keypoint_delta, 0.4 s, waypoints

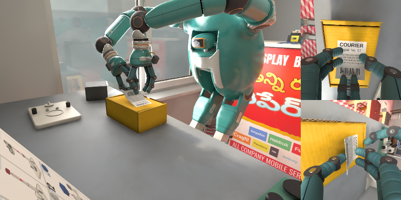R -77 216 785, 53 67 -52, 47 -74 -48, 16, tips 0 -17 145, 12 16 146, -12 16 147. L -33 207 733, 0 100 -1, -76 0 -65, 30, tips 0 24 145, 12 -23 147, -12 -23 146. Base. Camera 344, 0 32 95, 100 0 0

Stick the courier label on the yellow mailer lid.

R508497492480520519481534519t500500501i500501500m500500500 L489535513504499503497499497t500500500i500500500m500500500
